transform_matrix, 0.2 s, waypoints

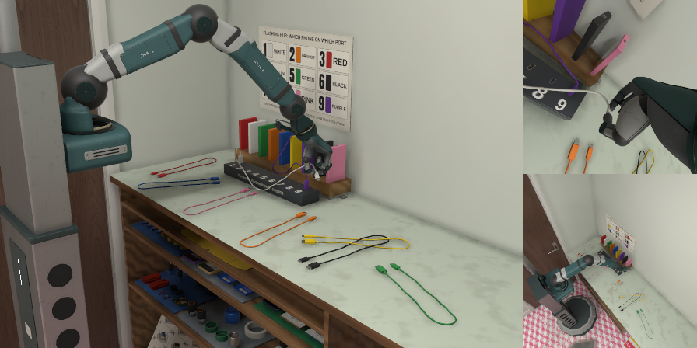R 681 -192 106, -16 -8 -98, 98 -14 -15, 2, tips 17 34 106, 18 57 108, 7 45 63. Base. Camera -550 -1573 732, 56 76 -32, 80 -60 -1
matrix: 0.130 0.979 -0.159 0.681 0.987 -0.144 -0.077 -0.192 -0.099 -0.147 -0.984 0.106; gripper: 0.002; thumb: 0.017 0.034 0.106; index: 0.018 0.057 0.108; middle: 0.007 0.045 0.063
base: 0.000 0.000 0.000

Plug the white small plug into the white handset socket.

matrix: 0.115 0.978 -0.176 0.694 0.988 -0.131 -0.081 -0.140 -0.102 -0.165 -0.981 0.186; gripper: 0.000; thumb: 0.019 0.047 0.099; index: 0.020 0.046 0.101; middle: 0.007 0.045 0.064
base: 0.000 0.000 0.001
